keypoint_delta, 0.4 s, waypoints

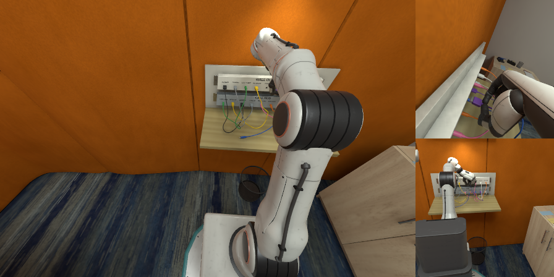R 370 385 645, 10 97 22, 98 -6 -18, 0, tips 24 56 155, 27 76 157, 9 63 93, -14 59 83, -30 58 75. Base. Camera 1418, 0 74 67, 100 0 0

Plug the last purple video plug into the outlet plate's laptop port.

R501500508499500502499501502t501503499i501497498m500500500r500500500l501500500 B500500500
